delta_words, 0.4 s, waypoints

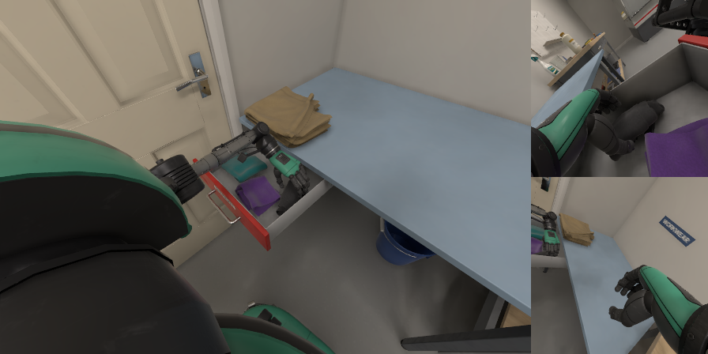R 390 190 74, 1 97 26, 5 -26 96, 30, tips 15 24 124, 21 69 125, 4 69 125, -13 70 122, -28 72 109. L 48 569 429, 19 96 -18, -71 26 65, 70, tips 15 -4 124, 21 -89 125, 4 -90 126, -12 -90 122, -27 -91 109. Base. Head 38 44. Camera 1302, -5 76 65, 100 7 0

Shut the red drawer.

R right 0 open 1t500500500i500500500m500500500r500500500l500501500 L left 10 up 29 near 2 ccw 1 open 1t500500500i500500500m500500500r500500500l499499500 B500500500 E499500
